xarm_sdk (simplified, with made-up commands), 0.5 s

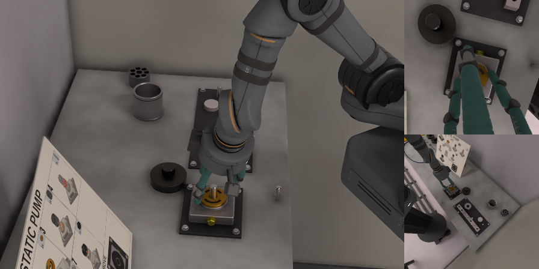R 312 372 913, 37 -5 -93, 36 -91 19, 68. Camera -591 926 1880, 68 -40 -62, -49 -87 3
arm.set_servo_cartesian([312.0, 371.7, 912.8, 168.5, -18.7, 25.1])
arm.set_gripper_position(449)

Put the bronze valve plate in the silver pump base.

arm.set_servo_cartesian([311.8, 370.9, 912.8, 168.5, -18.7, 25.1])
arm.set_gripper_position(523)
